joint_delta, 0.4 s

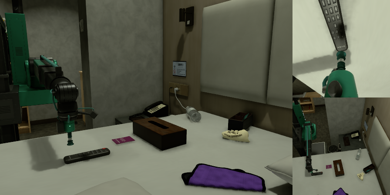R joints 88 85 135 135 0 -85 -88, 76 -746 689, 0 0 -100, 0 -100 0, 40. Torso joints 449. Camera -47 -1568 1007, 47 87 -18, 88 -48 -1

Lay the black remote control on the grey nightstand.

R498470501501500530502460
